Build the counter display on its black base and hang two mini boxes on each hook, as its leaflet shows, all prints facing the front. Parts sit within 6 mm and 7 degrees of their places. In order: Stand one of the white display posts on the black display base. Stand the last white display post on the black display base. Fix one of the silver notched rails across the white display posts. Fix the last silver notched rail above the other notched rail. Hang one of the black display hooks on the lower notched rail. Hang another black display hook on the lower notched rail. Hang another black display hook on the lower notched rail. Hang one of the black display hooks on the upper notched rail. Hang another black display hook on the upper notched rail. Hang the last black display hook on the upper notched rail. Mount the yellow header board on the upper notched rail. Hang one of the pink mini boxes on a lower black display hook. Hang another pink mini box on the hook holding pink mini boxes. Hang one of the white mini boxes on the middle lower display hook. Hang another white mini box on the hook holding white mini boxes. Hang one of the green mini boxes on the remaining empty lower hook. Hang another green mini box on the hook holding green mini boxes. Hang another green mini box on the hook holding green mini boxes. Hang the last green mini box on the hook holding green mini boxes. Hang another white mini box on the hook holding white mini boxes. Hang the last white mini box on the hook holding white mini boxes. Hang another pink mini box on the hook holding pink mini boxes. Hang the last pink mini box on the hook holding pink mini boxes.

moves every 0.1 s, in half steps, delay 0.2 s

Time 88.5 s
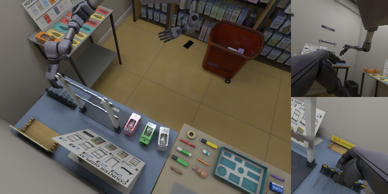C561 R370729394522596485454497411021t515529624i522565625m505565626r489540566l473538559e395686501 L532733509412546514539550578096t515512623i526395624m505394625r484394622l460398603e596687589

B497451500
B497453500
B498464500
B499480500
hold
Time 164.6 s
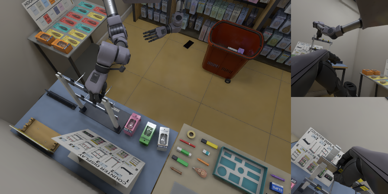C561 R447681344491599487453484413017t515531624i522562625m505562626r488543556l472540551e462675443 L504733510412546514538550578096t515512623i526395624m505394625r484394622l460398603e569687590

R502478506r500499504l500499504 L504502482500496498500t500495501i500505501m500505500r500505500l501504502
R506458510t500500501r500500503 L507502462498492494500t500492501i499508501m500508500r501508500l501506503
R508450514t500503501 L511504442498490490500t500490501i499509500m500510500r501510500l501507503
R512456518t500503500l500500501 L515504428498486488500t500490500i500505499m500511500r501510500l501506503
R514470526 L518504418496482486500t500490500i500503498m500511500r501511500l501506503
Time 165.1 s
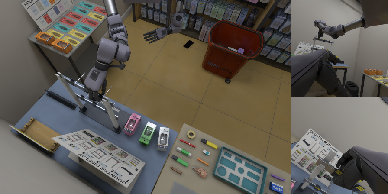C561 R448677345491599487453484413025t515525624i522566625m505565626r489540565l473537559e463674443 L505734505413548511537550578092t515507624i525403627m505399625r484399622l461402605e569689589

R519486534 L522504410496480486500t500489500i500504499m500511500r501511500l501507502
R517498532500498498500 L526504409496480486500t500489500i499507500m500511500r501511500l502509502
R512500526500496496500 L528502411496480486500t500489500i499510500m500511500r501510500l502509501
R511502528500492492500 L530502411496480486500t500490500i499511500m500511500r501510500l502509500
R511504536500486486500 L532502411496478484500t500490500i499510500m500511500r501511500l502510500
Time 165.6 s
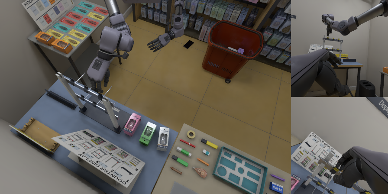C561 R452670352492599486453484413022t515528624i522566625m505565626r489540566l473537559e467675445 L511735482419558497531548582062t515491625i524411626m505416625r486416622l464413609e565700581

R511514548498480482500 L534500413496478484500t500491500i499510500m500511500r501511500l502510500
R509522558496476478500 L534500417496478486500t500491500i499510500m500511500r501511500l502510500
R507532566496474474500 L535500421496480486500t500490500i499511500m500505500r500505500l502510500
R505536568496472474500 L529498433496482488500t500497500i499506500m500505500r500505500l501504500
R505544572494472476500 L523498450498486490500t500496500i499507500l501505500
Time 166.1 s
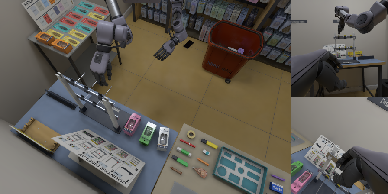C561 R456673363508598483465487407022t515528624i522566625m505565626r489540566l473537559e468685451 L521736457429568480521548585030t515476625i523428626m505434625r487433622l467429610e560711568

R507552574494472476500 L515500468498490494500t500497499i500504499m500502499
R509560576494470476500 L510502484t501484495i499510497m500504498
R509564578494470476500 Lt500498500i500501500m500501500
R514566580494472478500 Lt500495499i500503499m500501500
R520568586494472478500 Lt501488496i499507498m500504499
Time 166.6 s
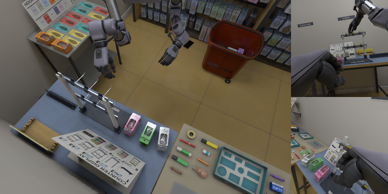C561 R459685383534592482487486402022t515528624i522566625m505565626r489540566l473537559e463704466 L526735445436571471515548586012t515466623i522440625m505439624r488438622l469437610e557716560

R524566588494472478500 Lt500504501i500498500m500499500
R526562586494472478500 Li500495502m500498501
R526560586496474480500
R528558587496476482500
R530556589496478482500
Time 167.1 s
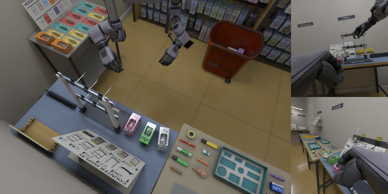C561 R465702406555583488510479403022t515528624i522566625m505565626r489540566l473537559e451721495 L527736445437572471515548586008t516463623i522440625m505440625r488438622l469437610e556716560

R528554589496478480500 L500500500
R526552592496478482500
R526550596496480482500
R526548596496480482500
R524544594498482482500
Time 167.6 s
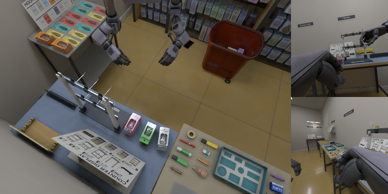C561 R473716431569573497526471408022t515528624i522566625m505565626r489540566l473537559e440725527 L526736445437572471515548586014t515468624i522438626m505439625r488438622l469437610e556716560

R520540596498482484500
R520538600496484484500
R518534604496484484500
R516528606498486486500
R514522604498486488500
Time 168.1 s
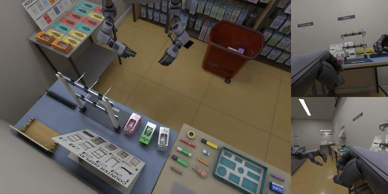C561 R480727458578562506536462415022t515528624i522566625m505565626r489540566l473537559e431716556 L526736445437572471515548586014t515468624i522438626m505439625r488438622l469437610e556716560

R514520608498486488500
R510516608496488488500
R506512606496488488500
R504510600498490490500
R504508588498492490500
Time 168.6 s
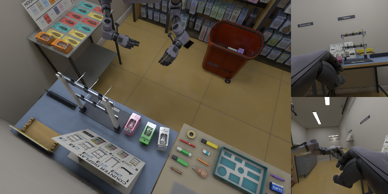C561 R484732487584553514541455421022t515528624i522566625m505565626r489540566l473537559e422700576 L527736445437572471515548586014t515468624i522438626m505439625r488438622l469437610e556716560

R503506570498492492500
R501502546
R500502522
hold
R500500500
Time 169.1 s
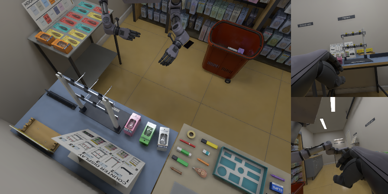C561 R485734509586547518543450425022t515528624i522566625m505565626r489540566l473537559e416687586 L526736445437572471515548586014t515468624i522438626m505439625r488438622l469437610e556716560

hold
hold
hold
B501499498
B505494491
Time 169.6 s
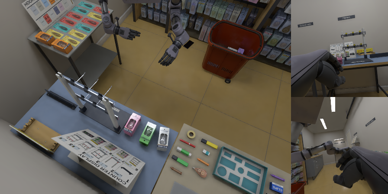C561 R485734510586547519543450425022t515528624i522566625m505565626r489540566l473537559e416687586 L526736445437572471515548586014t515468624i522438626m505439625r488438622l469437610e556716560

B511486482
B516477471
B521470462
B525464454
B529458448
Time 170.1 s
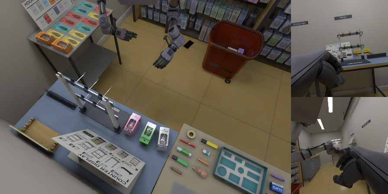C561 R477734505587547513538450422022t515528624i522566625m505565626r489540566l473537559e414687586 L514736438435572475521548585014t515468624i522438626m505439625r488438622l469437610e552716553

B531453442
B534448435
B536446432
B538443428
B537443429
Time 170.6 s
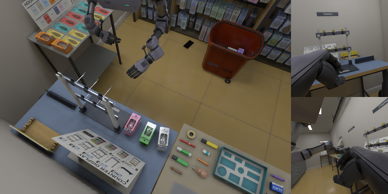C561 R447734493588547494520450416022t515528624i522566625m505565626r489540566l473537559e403687586 L468736419431572490539548579014t515468624i522438626m505439625r488438622l469437610e532716525

B537442428
B537443429
B535447433
R504500500500500498500 B533450436
B530455442
